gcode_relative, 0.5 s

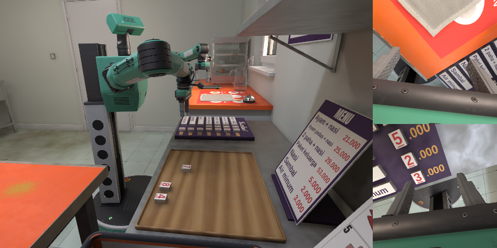R 387 -216 144, 0 1 -100, -31 -95 -1, 70. L 520 241 254, 0 -1 -100, 56 -83 0, 110. Base. Camera 376 -1247 424, 2 95 -32, 100 -2 -2

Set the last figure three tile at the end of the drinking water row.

T1 G91 G1 X19.6 Y-78.3 Z3.0 A-0.2 B0.2 C-16.6 S69.9
T2 G91 G1 X0.1 Y-0.3 Z0.0
